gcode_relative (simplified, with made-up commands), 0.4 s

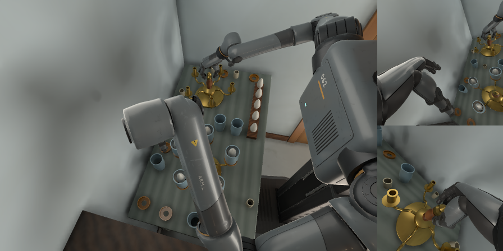R 423 -486 177, -1 -1 -100, 100 0 -1, 35, tips 17 21 124, 26 72 125, 6 72 125, -13 41 66. L 558 48 524, 0 -1 -100, -62 78 -1, 96, tips 17 13 122, 29 -106 123, 6 -107 125, -13 -40 67. Base. Camera 394 319 1018, 12 -51 -86, -99 -9 -8

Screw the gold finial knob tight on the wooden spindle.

T1 G91 G1 X0.1 Y-1.3 Z0.2 A-0.2 B0.5 C34.1 S33.9
T1 M100 (ring) 0.1 -0.7 1.0
